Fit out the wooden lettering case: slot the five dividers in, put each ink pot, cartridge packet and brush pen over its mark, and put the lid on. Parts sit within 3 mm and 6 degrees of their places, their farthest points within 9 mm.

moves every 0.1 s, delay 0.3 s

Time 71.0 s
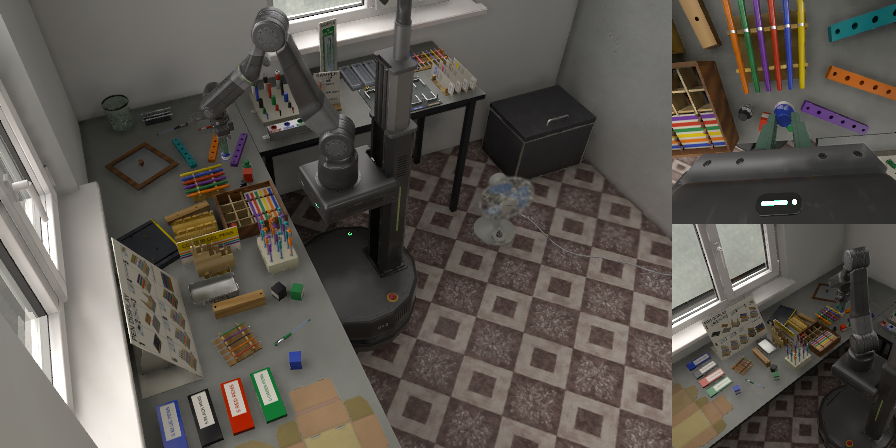C547 R392851668500600501464499593020e449721648

R509497445
R509498445
R508499445
R508500445
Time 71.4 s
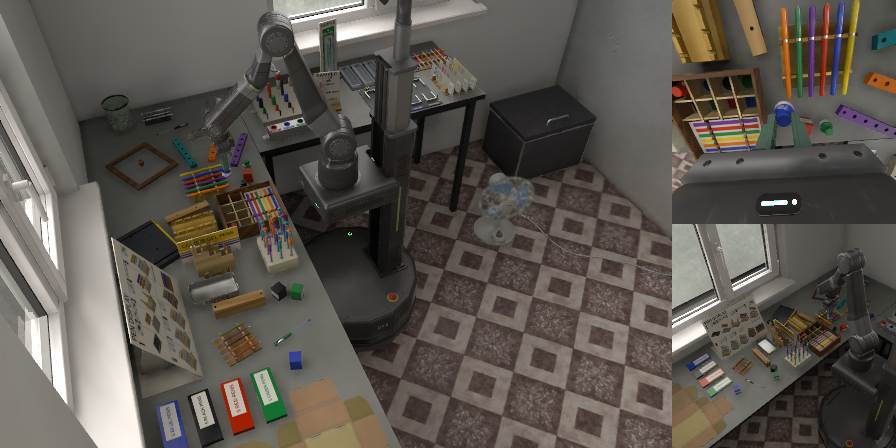C547 R395851644500600501464499593020e453720639

R508503447
R508507451
R505512464
R503514479
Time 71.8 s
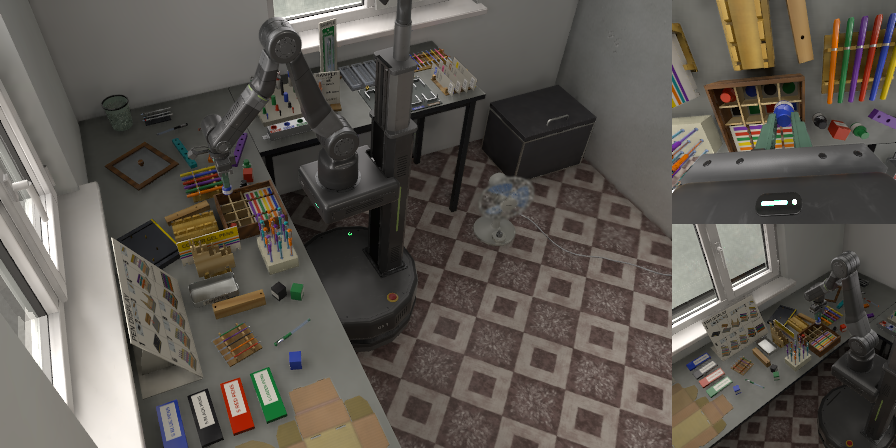C547 R399851621500600501464499593020e456720629

R501512491
R500507497
R500503500
hold
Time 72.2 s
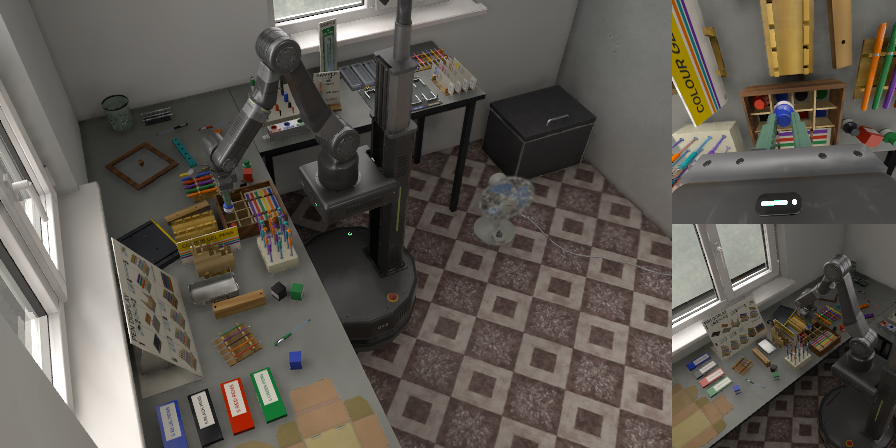C547 R401856607500600500463500593020e453723622

hold
hold
hold
R500499502
hold
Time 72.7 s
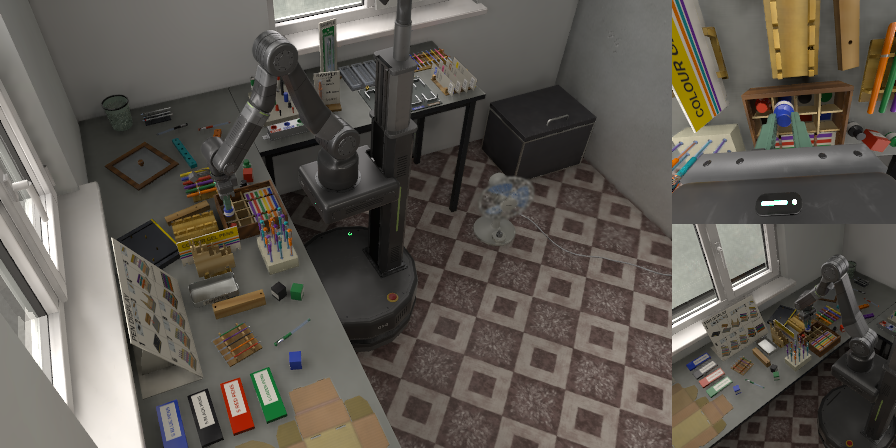C547 R401857607500600500463500593020e452723621

hold
hold
R501506501
R501513501
R501519501
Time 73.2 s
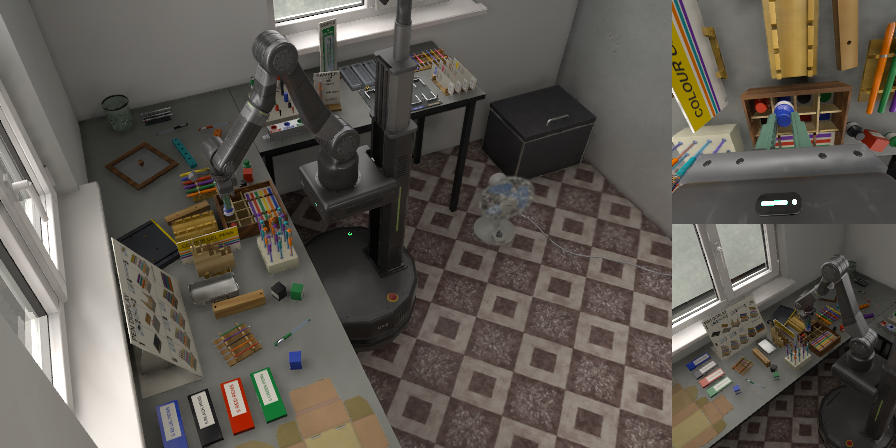C547 R400857607500600500463500593020e452723622

R501522500
R501522500
R501520501
R501514501
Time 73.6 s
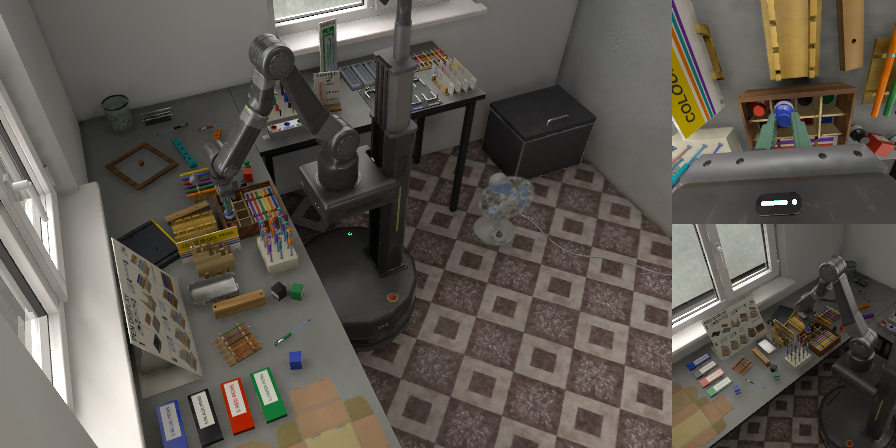C547 R400864608500600500463500593020e447727618

R500508501500500500510
R501503500500500500505
R501501500
hold
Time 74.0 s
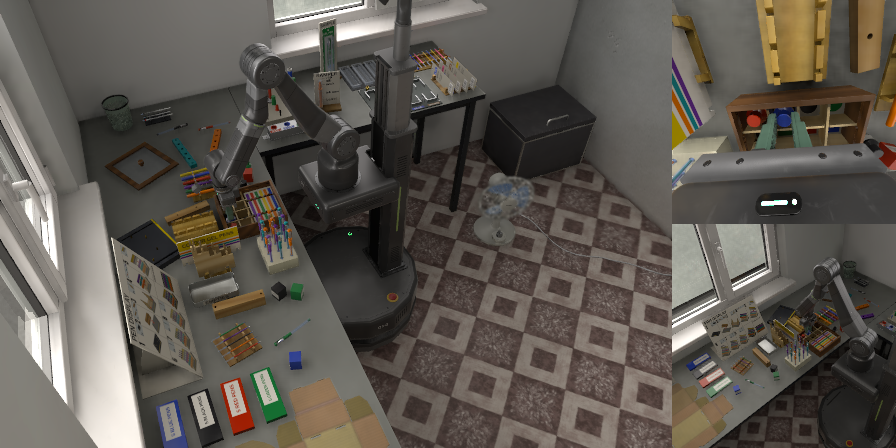C547 R400871608500600500463500593020e442731615

hold
hold
hold
hold
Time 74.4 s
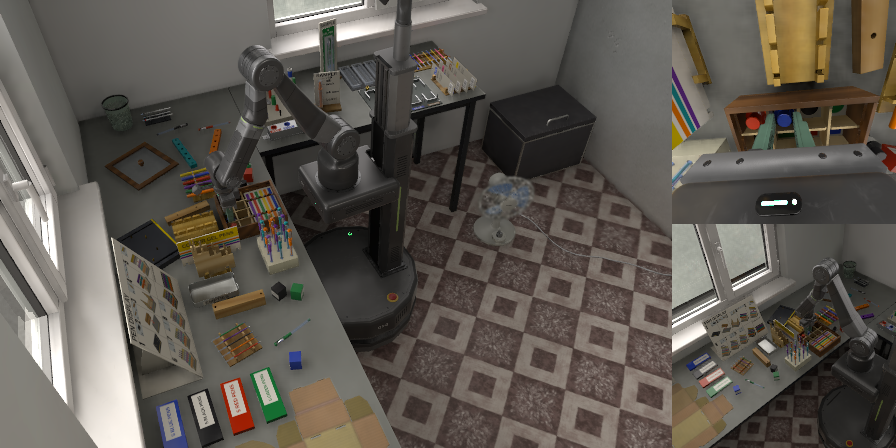C547 R400872607500600500463500593025e442731615

R501491501
R501481504500499500500
R503477520500494500500
R505479537500488500508
R507484549499485500500
R508490553500483500500
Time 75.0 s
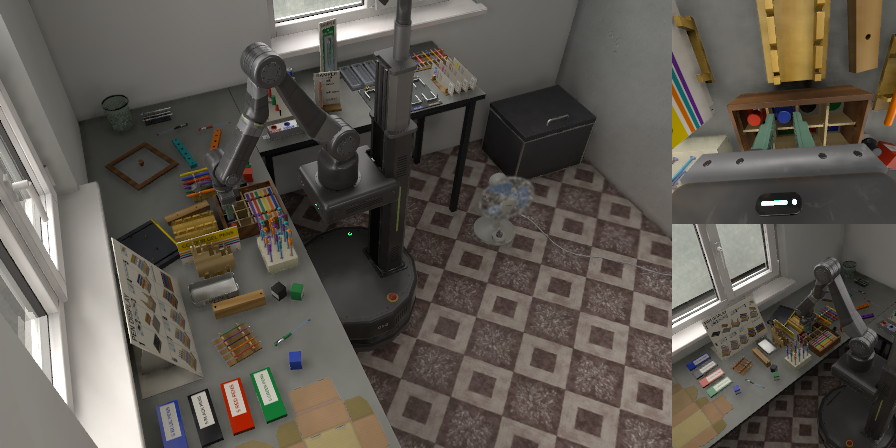C547 R401867609500600500462500592025e446727619

R508494554501483500500
R508497554501483500500
R508501553500483500500
R507505549500484500500
